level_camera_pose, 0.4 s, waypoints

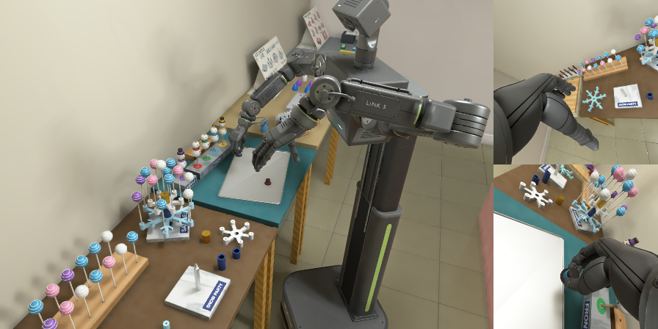R -30 947 1523, 0 100 0, -65 1 -76, 13, tips 13 26 104, 19 52 105, 5 53 105, -8 33 49, -18 34 44. L 73 526 804, 0 100 0, 98 0 18, 81, tips 13 10 103, 18 -89 104, 3 -90 105, -11 -90 102, -24 -88 86. Base. Camera 1058, 0 56 83, 100 0 0
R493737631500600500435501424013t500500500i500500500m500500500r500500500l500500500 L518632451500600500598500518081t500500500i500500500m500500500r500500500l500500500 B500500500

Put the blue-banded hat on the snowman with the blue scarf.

R477718651500600500427500432000t500509498i500496499m500495498r500500499l500501499
